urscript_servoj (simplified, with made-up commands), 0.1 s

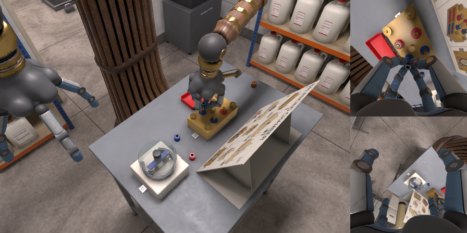R joints 107 106 -84 117 107 -88 -73, 412 -628 372, 0 0 -100, 10 99 0, 195, tips 0 -110 179, 109 0 179, 0 109 179, -109 0 179. L joints 2 91 -108 95 -84 76 99, 525 -159 121, -11 8 -99, 99 14 -10, 17, tips 0 17 178, 19 1 179, 0 -19 178, -17 1 179. Torso joints 404. Base. Camera 868 -687 816, -43 46 -78, 76 65 -5
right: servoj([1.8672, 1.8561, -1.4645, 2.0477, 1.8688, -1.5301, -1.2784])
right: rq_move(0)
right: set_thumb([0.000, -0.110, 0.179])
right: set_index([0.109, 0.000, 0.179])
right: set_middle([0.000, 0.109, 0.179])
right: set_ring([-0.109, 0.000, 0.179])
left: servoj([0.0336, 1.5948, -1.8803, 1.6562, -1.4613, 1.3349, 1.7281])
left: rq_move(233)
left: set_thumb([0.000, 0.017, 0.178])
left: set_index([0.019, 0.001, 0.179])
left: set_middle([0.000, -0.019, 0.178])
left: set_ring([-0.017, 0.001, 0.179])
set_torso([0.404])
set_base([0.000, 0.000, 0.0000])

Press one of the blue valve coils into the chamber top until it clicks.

left: servoj([0.0499, 1.5949, -1.8863, 1.6927, -1.4965, 1.3024, 1.7542])
left: rq_move(252)
left: set_thumb([0.000, 0.000, 0.167])
left: set_index([-0.012, -0.001, 0.160])
left: set_middle([0.001, 0.009, 0.160])
left: set_ring([0.013, -0.001, 0.159])
set_base([0.000, 0.000, -0.0003])
